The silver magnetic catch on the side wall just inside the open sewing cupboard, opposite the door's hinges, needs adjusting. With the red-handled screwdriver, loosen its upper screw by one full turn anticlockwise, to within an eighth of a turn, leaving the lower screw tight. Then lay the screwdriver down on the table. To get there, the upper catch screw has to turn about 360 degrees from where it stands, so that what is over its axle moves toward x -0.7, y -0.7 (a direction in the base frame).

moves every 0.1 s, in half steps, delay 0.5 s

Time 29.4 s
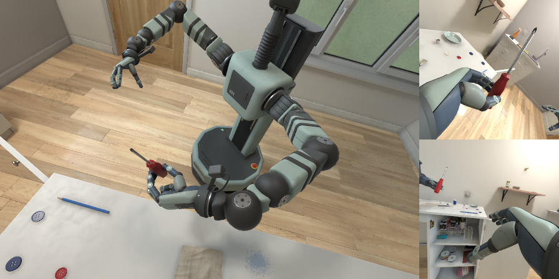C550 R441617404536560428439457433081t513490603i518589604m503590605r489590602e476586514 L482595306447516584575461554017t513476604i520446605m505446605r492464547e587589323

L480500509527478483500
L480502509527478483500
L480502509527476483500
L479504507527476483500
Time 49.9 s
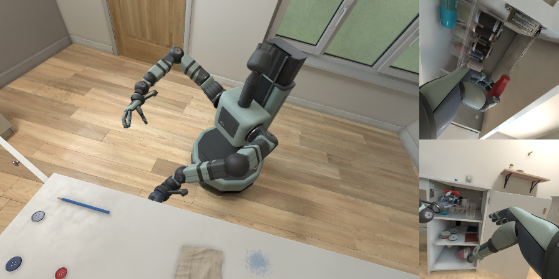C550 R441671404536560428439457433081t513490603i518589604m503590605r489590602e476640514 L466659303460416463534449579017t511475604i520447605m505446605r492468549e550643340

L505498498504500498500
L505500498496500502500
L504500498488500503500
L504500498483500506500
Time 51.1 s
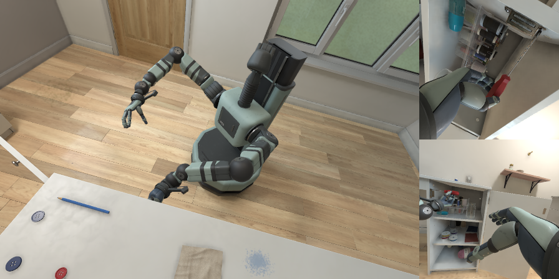C550 R441671404536560428439457433081t513490603i518589604m503590605r489590602e476640514 L466659303460418460533446577017t510475604i520447605m505446605r492468549e550643339

L504498500495500502500
hold
hold
L505500498495500502500
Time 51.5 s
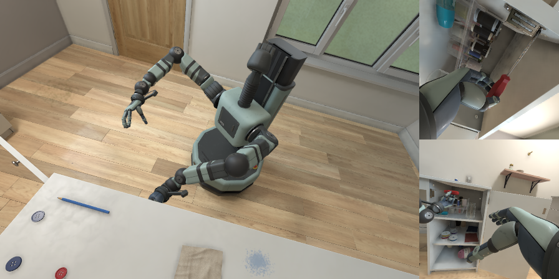C550 R441671404536560428439457433081t513490603i518589604m503590605r489590602e476640514 L466659303462412472537458583017t511475604i520447605m505446605r492468549e547643343

L505500498487502506500
L505500496479502507500
L504500498473502508500
L505500498470502512500
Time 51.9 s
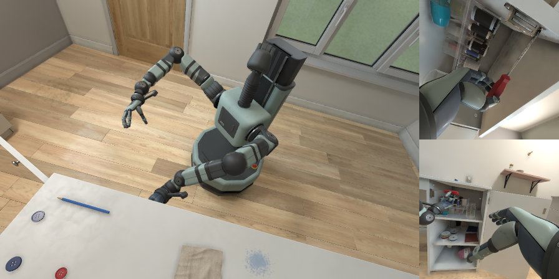C550 R441671404536560428439457433081t513490603i518589604m503590605r489590602e476640514 L466659303463411474537461584017t511476604i520447605m505446605r492468549e546644343

L505500498470504511500
L505500498476504509500
L504498500481502507500
L504498500489500505500
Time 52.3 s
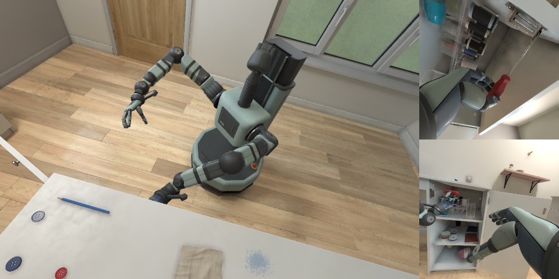C550 R441671405536560428439457433081t513490603i518589604m503590605r489590602e476640514 L466659303466407484540470587017t511476604i520447605m505447605r492468549e542646346

hold
hold
hold
L505498498493500503500
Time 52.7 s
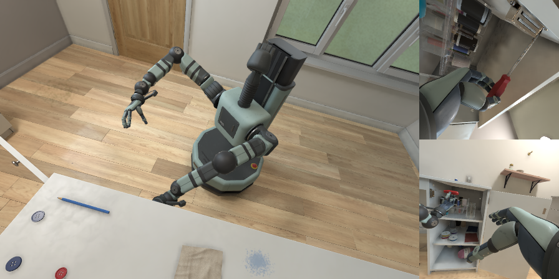C550 R441671404536560428439457433081t513490603i518589604m503590605r489590602e476640514 L466659304472404501543489589017t511477604i520447605m505447605r492468549e538652349

L505498498485500507500
L505500496479500507500
L505500496476500509500
L505498496476500509500
L504498498484500507500
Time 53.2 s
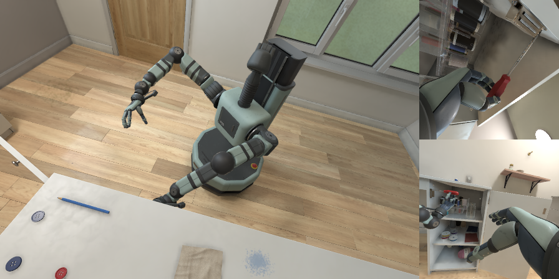C550 R441671404536560428439457433081t513490603i518589604m503590605r489590602e476640514 L466659304474404504543492590017t511477604i520447605m505447605r492468549e537654349

L504498500495500502500
L503498503505500498500
L502496504515500495500
L500498504521498493500
